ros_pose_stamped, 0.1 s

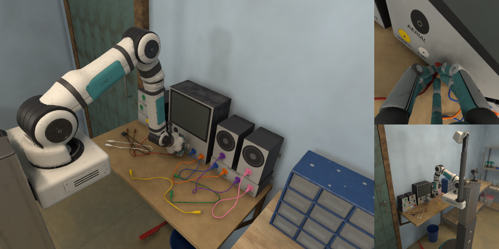R 644 41 59, 73 10 -67, -8 -97 -23, 17, tips 0 -16 147, 15 -5 146, 10 13 147, -10 14 147, -16 -6 147. Base. Camera -96 -623 853, 63 55 -55, 69 -72 7
pose: {position: {x: 0.6442, y: 0.0408, z: 0.0590}, orientation: {x: -0.911, y: 0.081, z: -0.395, w: 0.089}}
gripper: {position: 0.0167}
thumb: {thumb_x: 0.0000, thumb_y: -0.0159, thumb_z: 0.1469}
index: {index_x: 0.0152, index_y: -0.0050, index_z: 0.1464}
middle: {middle_x: 0.0098, middle_y: 0.0127, middle_z: 0.1467}
ring: {ring_x: -0.0096, ring_y: 0.0142, ring_z: 0.1471}
little: {little_x: -0.0165, little_y: -0.0059, little_z: 0.1469}
base: {forward: 0.0000, left: 0.0000, turn_left: 0.000}

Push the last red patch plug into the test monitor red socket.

pose: {position: {x: 0.6487, y: 0.0405, z: 0.0591}, orientation: {x: -0.910, y: 0.077, z: -0.396, w: 0.091}}
gripper: {position: 0.0015}
index: {index_x: 0.0155, index_y: -0.0046, index_z: 0.1463}
middle: {middle_x: 0.0097, middle_y: 0.0126, middle_z: 0.1467}
ring: {ring_x: -0.0097, ring_y: -0.0047, ring_z: 0.1373}
little: {little_x: -0.0109, little_y: 0.0116, little_z: 0.1409}
